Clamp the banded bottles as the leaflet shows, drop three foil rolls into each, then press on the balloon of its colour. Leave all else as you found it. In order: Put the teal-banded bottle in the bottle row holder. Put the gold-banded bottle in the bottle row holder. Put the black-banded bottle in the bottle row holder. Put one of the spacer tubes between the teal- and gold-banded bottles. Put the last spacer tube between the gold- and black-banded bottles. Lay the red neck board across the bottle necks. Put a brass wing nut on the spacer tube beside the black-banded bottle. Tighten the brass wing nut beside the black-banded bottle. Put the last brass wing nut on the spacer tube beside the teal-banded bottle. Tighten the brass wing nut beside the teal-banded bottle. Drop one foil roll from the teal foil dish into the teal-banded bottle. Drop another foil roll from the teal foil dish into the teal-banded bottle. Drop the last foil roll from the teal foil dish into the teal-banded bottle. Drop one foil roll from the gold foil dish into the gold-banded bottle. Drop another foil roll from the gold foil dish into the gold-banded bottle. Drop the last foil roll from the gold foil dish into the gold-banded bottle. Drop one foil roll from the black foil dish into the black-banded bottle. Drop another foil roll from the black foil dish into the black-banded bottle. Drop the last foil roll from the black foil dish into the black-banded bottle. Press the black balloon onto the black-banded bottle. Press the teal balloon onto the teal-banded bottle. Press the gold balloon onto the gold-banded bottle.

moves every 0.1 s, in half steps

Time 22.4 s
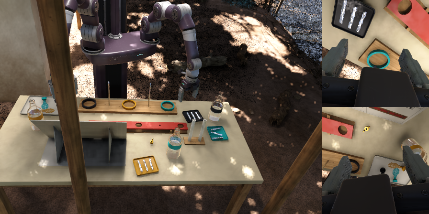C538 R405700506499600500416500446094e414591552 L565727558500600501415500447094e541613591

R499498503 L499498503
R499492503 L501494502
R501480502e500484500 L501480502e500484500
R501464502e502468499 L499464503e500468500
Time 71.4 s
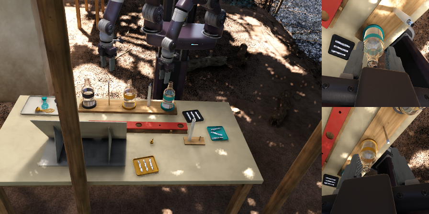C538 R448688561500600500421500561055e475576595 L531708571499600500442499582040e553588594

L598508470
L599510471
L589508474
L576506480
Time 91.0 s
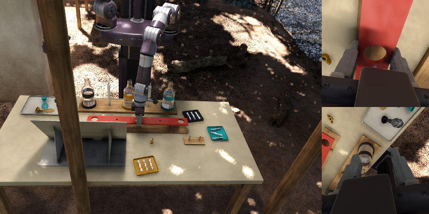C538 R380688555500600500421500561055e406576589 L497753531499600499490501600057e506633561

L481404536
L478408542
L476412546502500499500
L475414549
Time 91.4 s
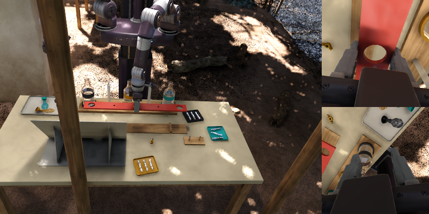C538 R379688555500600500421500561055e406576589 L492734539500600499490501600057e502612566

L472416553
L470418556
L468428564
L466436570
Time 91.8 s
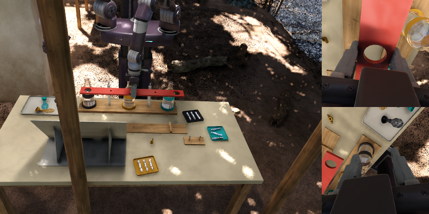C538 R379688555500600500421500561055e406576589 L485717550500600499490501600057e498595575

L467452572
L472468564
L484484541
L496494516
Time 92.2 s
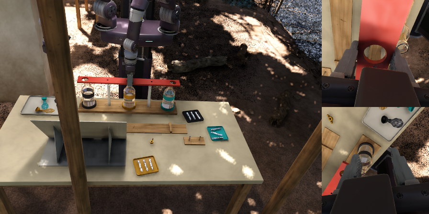C538 R379688555500600500421500561055e406576589 L479710562500600499490501600057e494587583

hold
hold
L499500526
L497502550
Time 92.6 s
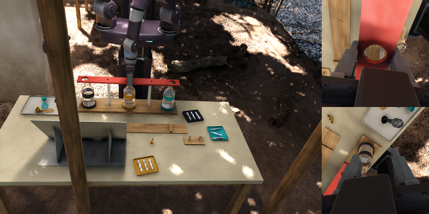C538 R380688555500600500421500561055e406576589 L479711564500600500490500600057e493587584

L497504559
L497510555
L499522538
L499530519
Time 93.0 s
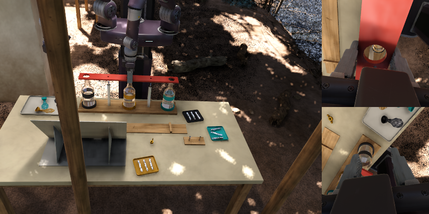C538 R379688555500600500421500561055e406576589 L478713575500600500490500600057e489588588

L502530508
L502522503
L502518503
L501516502
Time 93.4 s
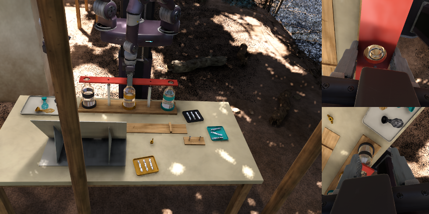C538 R380688555500600500421500561055e406576589 L478719576500600500490500600057e487593586

hold
L501500502
hold
hold
L504510502
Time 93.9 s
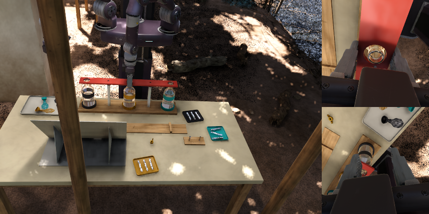C538 R379688555500600500421500561055e406576589 L478721576500600500490500600057e487594586

L504520502
L502522503
L501516502
L501508502
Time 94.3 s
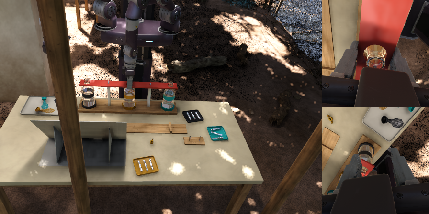C538 R379688555500600500421500561055e406576589 L478725576500600500490500600057e486598584

hold
hold
hold
L503500501500500500525
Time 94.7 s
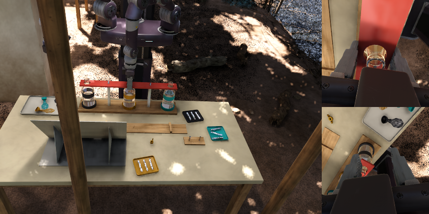C538 R380688555500600500421500561055e406576589 L478726576500600500490500600057e486599584

hold
hold
hold
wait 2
R516520488 L502464503
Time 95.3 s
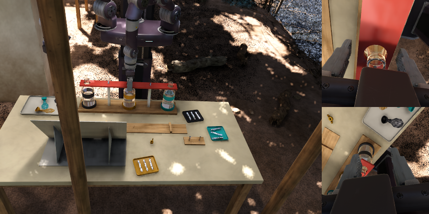C538 R380688555500600500421500561055e406576589 L478726576500600500490500600082e486599584

R533544472500498500500 L504432502
R543562459 L516420504500492500500
R548568452498496501500 L535426505502482499500
R551574448498496501500 L561430506502472499500
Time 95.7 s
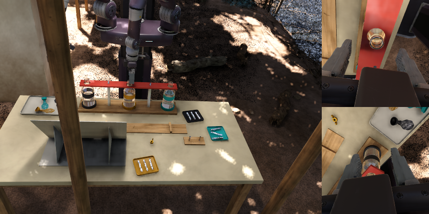C538 R387701547500600501420500560055e407585579 L481711576500600500484500599082e492585589

R549576449498496501500 L585434507500464500500
R546576448 L599442508500458500500
R544576447497496499500 L606450508502458499500
R541580447497496499500 L608458507502458499500
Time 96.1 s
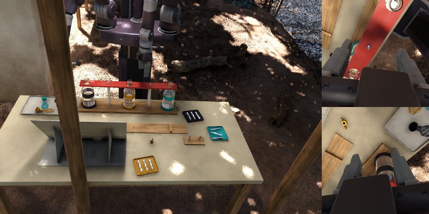C538 R397717535500600501418499557055e411599567 L501698577499600500457500590082e508573592

R539582448497496499500 L611464505502458499500
R538582450 L612472503501458497500
R537584451498496501500 L615476503501458497500
R535584452 L617482502501458497500
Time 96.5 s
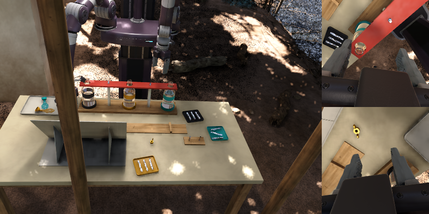C538 R404735524500600502417499555055e415618558 L524692577499600500432499573082e526567595

R536582454496496500500 L616484501501458497500
R534576460496496500500 L617488500501458497500
R529562465 L617490500501458497500
R517536481497498499500 L618492502501458497500
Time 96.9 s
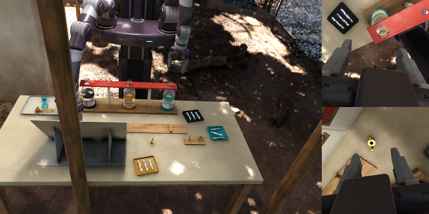C538 R411751515500600501415499553055e420637554 L547689576498600500413498549082e542565598

R506512494 L618492502500458496500
L616492501501458495500
L616492501502458496500
L617494500501456497500
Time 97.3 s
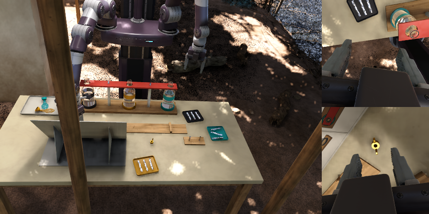C538 R412753515500600501415500553055e420639554 L571688576498600500402498521082e555567600

L616494498501456497500
L606494500501462497500
L589494502501468497500
L554496501501480497500
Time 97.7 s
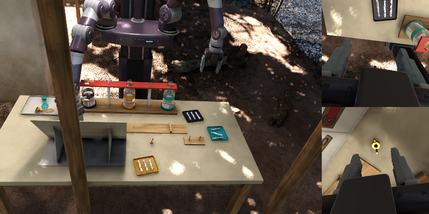C538 R412753514500600500415500553055e420639554 L593687575498600500400498493082e566571601

hold
hold
L499496503
hold
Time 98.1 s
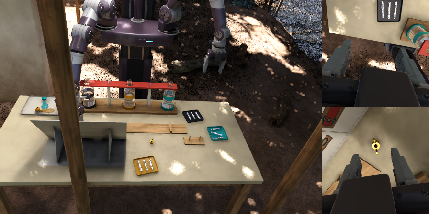C538 R412753514500600500415500553055e420639554 L596687575499600501401499490082e567571601

hold
R499522503500502500479
R498548501
R499558503500502500500
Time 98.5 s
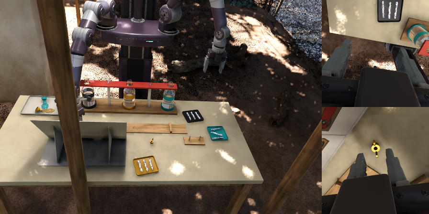C538 R412758514500600501416500554034e420644554 L596687575499600501401499490082e567571601

R499552503
R500540504
R500528504
R501514502
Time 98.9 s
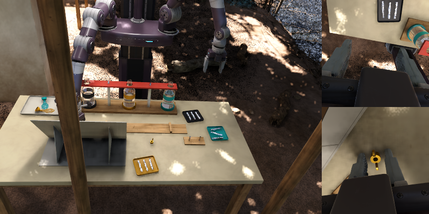C538 R412767515500600501416499554034e420654556 L596687575499600501401499490082e567571601

hold
hold
hold
R499498503498500501466
hold
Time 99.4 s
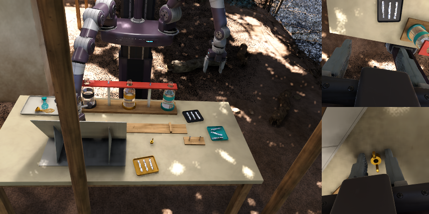C538 R412768515500600500416500554026e421655556 L596687575499600501401499490082e567571601

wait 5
R498498501
hold
R498498501
hold
hold
R503470505
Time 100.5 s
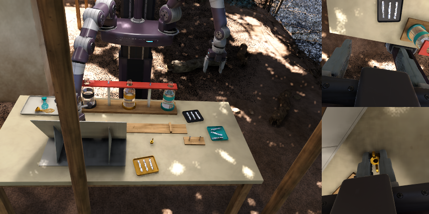C538 R412768515499600500416500554017e421655556 L596687575499600501401499490082e567571601

R508442509501498497500
R519424526502494499500
R530420545502490499500
R536418555502488499500
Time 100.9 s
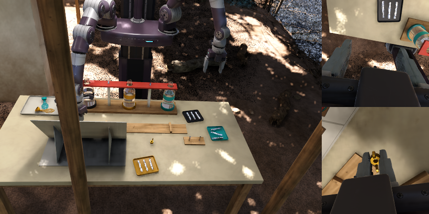C538 R415754519500600499414500551017e422636555 L596687575499600501401499490082e567571601

R539420561502490499500
R540424562503490501500
R541426564503488501500
R542428566502488499500
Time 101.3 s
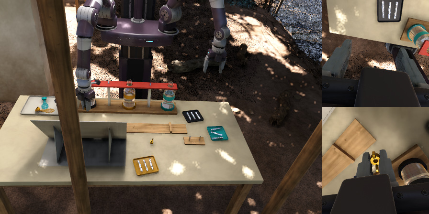C538 R424738532499600499410500544017e427615559 L596687575499600501401499490082e567571601

R541430568503490498500
R542432570503490498500
R542436573502490499500
R542440577502488499500
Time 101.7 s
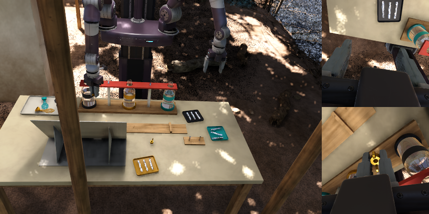C538 R433723546500600499407500537017e434599566 L596687575499600501401499490082e567571601

R541444580502488499500
R540450583503490501500
R540454583503490501500
R535464577502490499500
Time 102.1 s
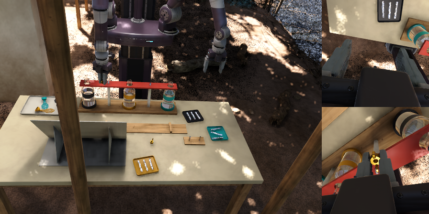C538 R442713562500600499404500529017e441587577 L596687575499600501401499490082e567571601

R527474563502492499500e519474549
R515486538e510488538 Le502498496
R504494516
hold
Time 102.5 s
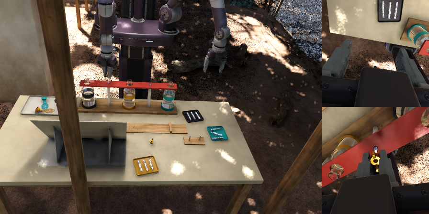C538 R446709571500600500403500526017e443583584 L596686575499600500401499490082e567571601

hold
R500514507
R501530513e505528493
R502536512e505534497 Le500502500
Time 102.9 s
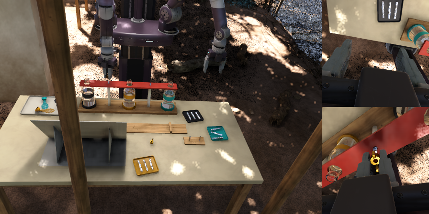C538 R446713572500600500403500526017e444586582 L596687575499600501401499490082e567571601

R501530506e503530501 Le503498498
R500516504
hold
R498498501
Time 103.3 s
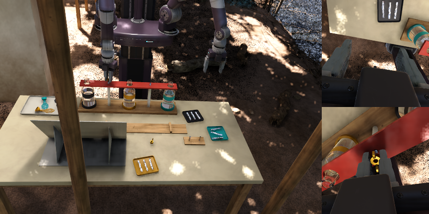C538 R447717573500600500403500526017e445590582 L596687575499600501401499490082e567571601

hold
hold
R498502501
R498506501
